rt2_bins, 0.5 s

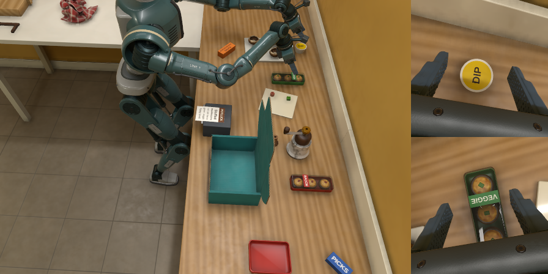R 662 -44 94, 50 -1 -87, -1 -100 0, 74. L 735 182 95, 65 -1 -76, 0 -100 1, 78. Base. Camera 301 -1155 1054, -2 59 -81, 100 4 1

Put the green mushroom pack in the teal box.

0 129 127 86 128 128 130 106 132 125 80 128 128 128 100 128 128 128
